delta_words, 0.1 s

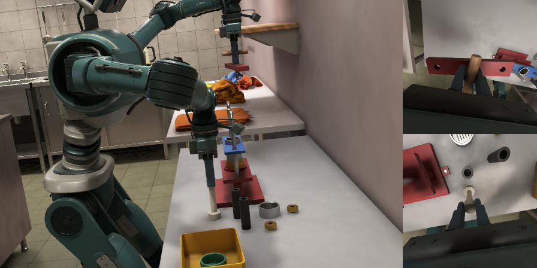R -18 391 1161, 0 100 -1, 0 -1 -100, 22. L 103 127 1630, -1 100 0, 0 0 -100, 22. Base. Camera 496, -2 22 97, 99 11 0

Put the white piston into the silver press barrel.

R up 13 tipaway 0 close 22 L up 2 close 22 B500500500
